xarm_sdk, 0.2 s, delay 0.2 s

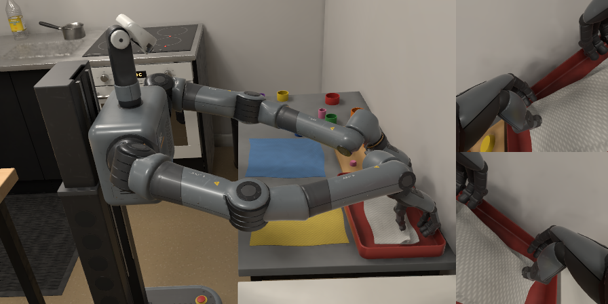R 775 -196 41, -1 -1 -100, 100 -3 -1, 31, tips 17 23 124, 26 70 125, 6 70 125, -15 70 121. L 781 -16 44, 0 0 -100, -100 1 0, 30, tips 17 -23 123, 26 -70 125, 6 -70 125, -15 -70 121. Base. Camera 353 -1098 829, -4 86 -51, 100 1 -7
right.set_servo_cartesian([775.4, -195.9, 40.9, -179.6, 0.3, 88.5])
right.set_gripper_position(271)
right.move_thumb(17.0, 23.2, 123.9)
right.move_index(25.6, 70.2, 124.8)
right.move_middle(5.6, 70.3, 124.7)
right.move_ring(-14.7, 70.3, 121.2)
left.set_servo_cartesian([781.5, -16.5, 43.8, 179.8, -0.2, -90.8])
left.set_gripper_position(269)
left.move_thumb(16.7, -23.1, 123.4)
left.move_index(25.6, -69.9, 124.5)
left.move_middle(5.6, -70.0, 124.8)
left.move_ring(-14.6, -70.0, 121.0)
base.move(0.0, 0.0, 0.0)

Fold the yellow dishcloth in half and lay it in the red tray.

right.set_servo_cartesian([764.9, -195.8, 85.5, -179.6, -0.1, 88.9])
right.set_gripper_position(309)
right.move_thumb(17.0, 20.4, 123.9)
right.move_index(25.6, 72.2, 124.8)
right.move_middle(5.6, 72.3, 124.7)
right.move_ring(-14.7, 73.6, 121.2)
left.set_servo_cartesian([770.6, -14.5, 88.2, 179.3, 0.0, -90.7])
left.set_gripper_position(323)
left.move_thumb(16.6, -19.8, 123.4)
left.move_index(25.7, -73.6, 124.5)
left.move_middle(5.6, -73.8, 124.8)
left.move_ring(-14.7, -73.8, 121.1)
